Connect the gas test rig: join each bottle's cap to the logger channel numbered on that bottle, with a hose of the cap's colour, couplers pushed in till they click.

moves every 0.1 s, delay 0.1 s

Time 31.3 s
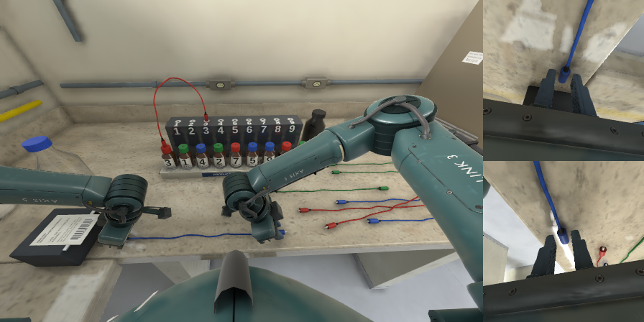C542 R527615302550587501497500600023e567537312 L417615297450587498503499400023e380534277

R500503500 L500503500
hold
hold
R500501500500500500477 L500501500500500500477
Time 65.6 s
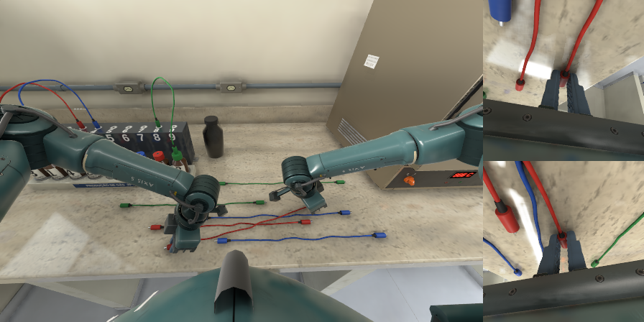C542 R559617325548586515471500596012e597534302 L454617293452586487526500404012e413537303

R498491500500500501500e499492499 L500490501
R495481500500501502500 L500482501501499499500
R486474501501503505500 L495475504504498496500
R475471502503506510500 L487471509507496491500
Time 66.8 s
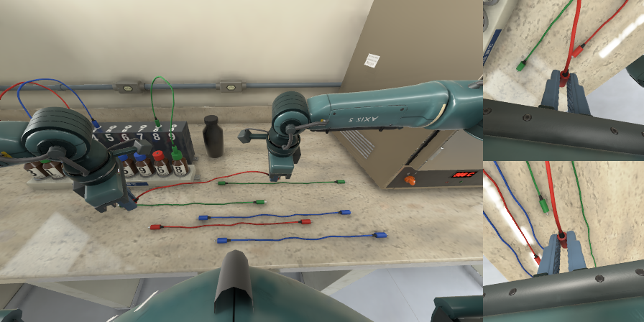C542 R520586330498597523511477597012e593524302 L430586308497599516552515416012e370531257

R435485511506512522500 L455482526515491483500
R435487511507512522500 L455484526514491483500
R433488511507512522500 L454484526514491483500
R433489511507512522500 L453484526514491483500
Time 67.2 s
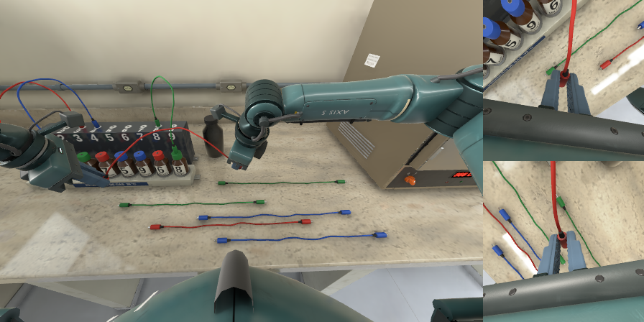C542 R493579335472590534536477591012e582525307 L411578318518591537567516428012e365541234

R433488511507512522500e460507510 L453484526514491484500
R434488512507511522500 L452483526514491484500
R436488512506511521500 L454483526513492484500
R438488512506511521500 L456484527513492484500
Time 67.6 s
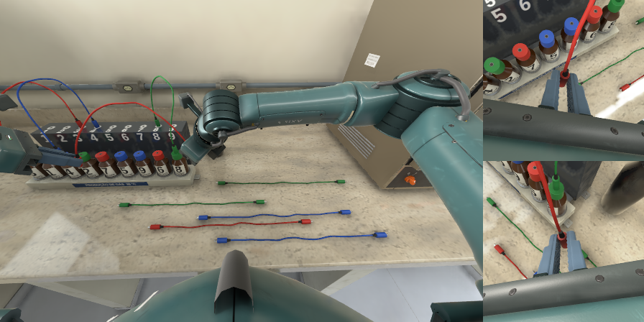C542 R465573340453575548557484581012e565528312 L391571329532575557579512440012e366545225

R445490511506510519500 L465487529512492486500
R457494511505508515500 L479490531509494489500
R471499512504505509500 L496494535506496493500
R482504513502503505500 L511498539503498496500
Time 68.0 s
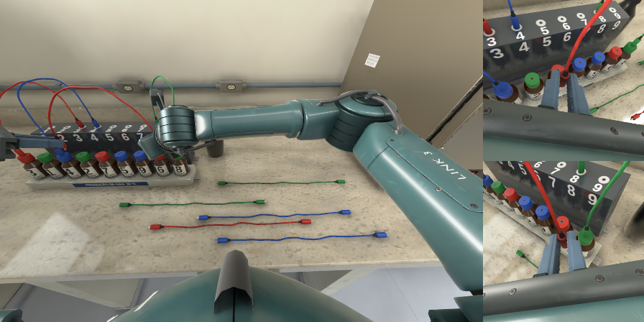C542 R442569344444557559571496571012e547535312 L377565341540557572586503450012e366544228

R489507512501502503500 L519501540501499498500
R491507511501501502500 L522501540501499499500e504484535
R490507511501501502500 L522502540501499499500e507482536
R490507511 L522501540502499499500
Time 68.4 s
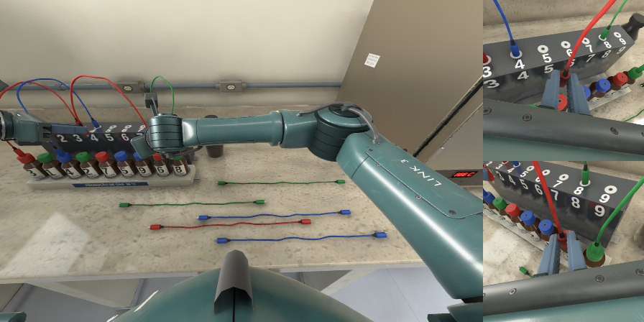C542 R435572349442553562573499568012e541540311 L383566358540553574588501452012e366539242

R491507511501501501500 L520501539502499499500
R492505510501501502500 L521501538501499498500
R493506508 L517501532
R495504506 L512501522
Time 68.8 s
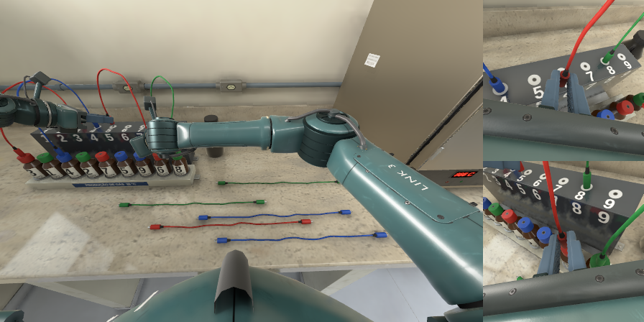C542 R431574354442551564574499567012e537542311 L392566375541551576588500453012e370533258

R497502503 L507500512
hold
R499500500
L499500500501500500500
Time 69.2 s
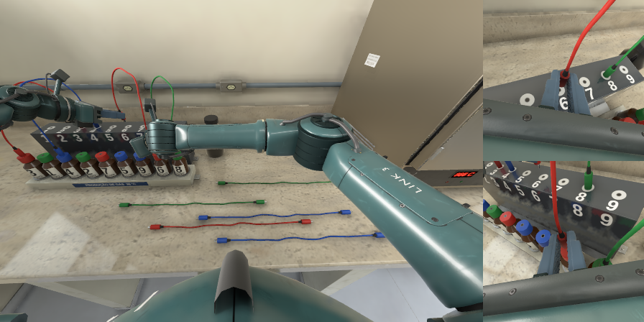C542 R430576355442550564574500567012e535543310 L395566381541550576588500453012e373532264

hold
L500500500
hold
hold
